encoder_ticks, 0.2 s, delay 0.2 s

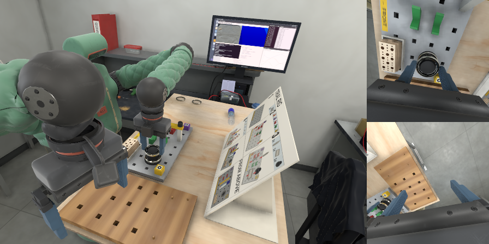R joints -8 116 25 88 116 -105 27, 628 -686 1276, 0 0 -100, -31 -95 0, 110. L joints 119 -7 -93 82 -61 88 -6, 598 -369 1145, 0 0 -100, 100 -6 0, 57. Torso joints 554. Base. Camera 817 -861 1581, -20 83 -52, 96 27 6
1952,3368,2336,3051,3363,854,2358,110,3401,1966,993,2979,1352,3047,1985,57,554,0,0,2048

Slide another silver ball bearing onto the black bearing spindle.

1952,3368,2336,3051,3363,854,2358,110,3391,1966,985,2991,1342,3034,1992,46,554,0,0,2048
